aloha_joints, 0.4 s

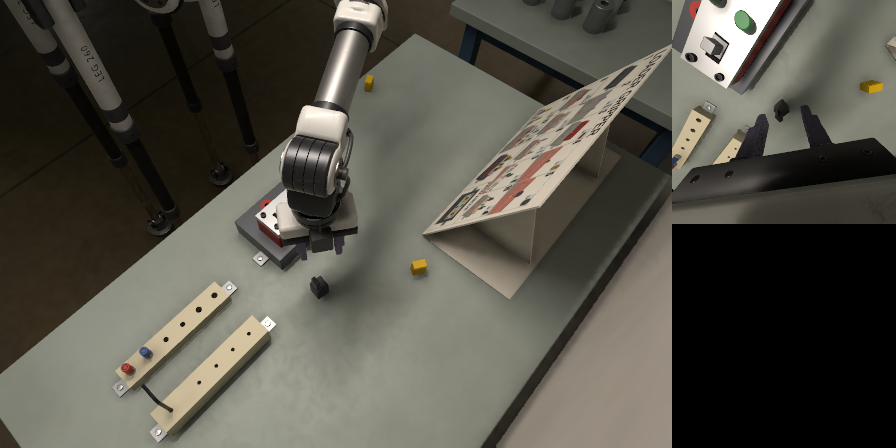R joints -32 103 97 98 78 82 -26, 745 -143 111, 0 1 -100, 61 79 1, 46. Torso joints 670. Base. Camera 1019 -389 823, -35 36 -87, 74 67 -2
[-0.567, 1.805, 1.694, 1.706, 1.356, 1.430, -0.456, 0.42, 0.670, 0.000, 0.000, 0.000]

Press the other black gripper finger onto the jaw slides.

[-0.497, 1.810, 1.737, 1.645, 1.351, 1.401, -0.836, 0.42, 0.670, 0.000, 0.000, 0.000]
